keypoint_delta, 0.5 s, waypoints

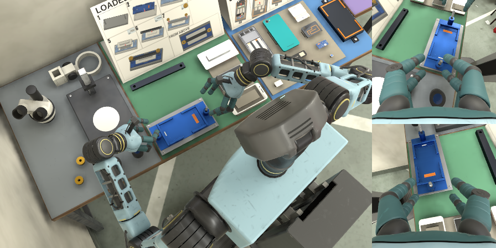R 96 1270 532, -62 74 -26, -32 7 95, 66, tips 19 -42 132, 19 40 131, -19 41 131, -19 -40 131. L -111 1260 425, 55 68 48, 70 -6 -71, 33, tips 19 25 131, 19 -25 131, -19 -25 131, -19 25 131. Base. Camera 2151, 1 94 34, 100 -1 0

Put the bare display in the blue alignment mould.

R492496576653567555620557557t500497500i500505499m500505500r500496500 L432475501470508538446502522t500500500i500499500m500500500r500500500 B500500500
